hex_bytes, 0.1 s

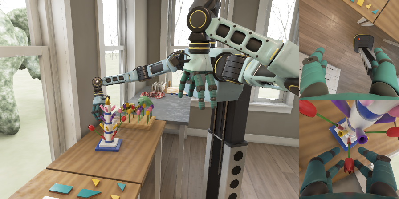R -294 445 1195, 15 94 -30, -58 -16 -80, 40, tips 19 -28 131, 19 28 131, -19 18 132, -19 -19 131. L 141 155 591, 0 100 0, -30 0 96, 112, tips 19 66 131, 19 -66 131, -19 -66 131, -19 66 131. Base. Camera 604, 0 26 97, 100 -1 0

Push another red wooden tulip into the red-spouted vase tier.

800800800800800800A2C8008008008008008008008A981D80075881B800800800800800800000800800800800800800800800800800800800800800800
